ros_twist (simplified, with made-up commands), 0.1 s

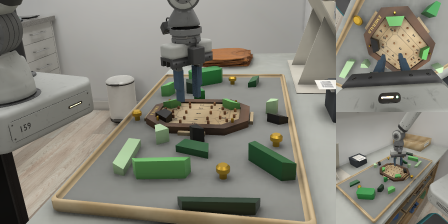R 462 192 86, 0 0 -100, 43 90 0, 36. Camera 832 -497 340, -50 79 -35, 86 51 -7

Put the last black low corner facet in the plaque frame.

twist: {linear: {x: 0.222, y: 0.098, z: 0.005}, angular: {x: 0.00, y: 0.01, z: 0.12}}
gripper: {position: 0.036}
